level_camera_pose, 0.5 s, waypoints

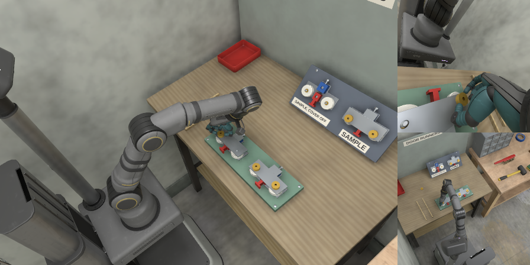R -69 850 667, 0 100 0, -94 0 35, 16, tips 14 20 90, 14 59 91, 5 36 62. Base. Camera 891, -13 77 62, 99 17 0
R483712417500600500406500535016t500500500i500500500m500500500 B500500500

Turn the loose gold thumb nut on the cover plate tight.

R483712417500600500405500533008t500505500i500495500m500501499
